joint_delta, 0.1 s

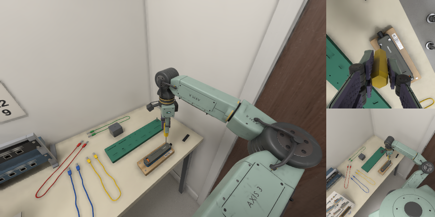R joints 78 104 -75 108 -72 100 -49, 643 -169 162, 0 0 -100, -99 14 0, 20. Torso joints 618. Base. Camera 240 -26 566, 79 -25 -57, -30 -95 0

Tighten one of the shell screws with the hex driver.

R500496502501497502216480
